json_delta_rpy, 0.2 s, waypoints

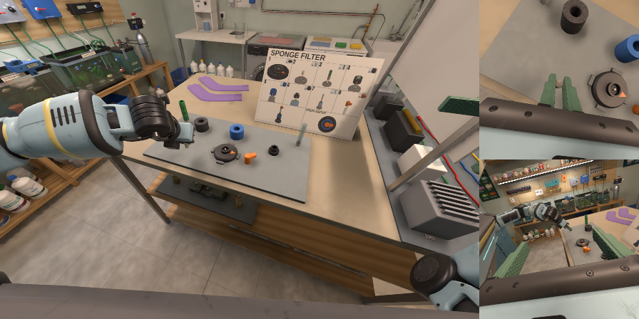R 359 -254 334, 40 91 -7, 92 -40 2, 110. L 609 210 84, 58 1 -81, -1 -100 -2, 13. Camera 198 4 447, 67 3 -74, 5 -100 0

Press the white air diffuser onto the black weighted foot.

{"right": {"position": {"x": -0.2, "y": 0.2, "z": 0.2}}, "left": {"position": {"x": 11.4, "y": -92.6, "z": 14.6}, "rotation": {"roll": 0.1, "pitch": -0.5, "yaw": -5.6}, "grip": 0.00}}
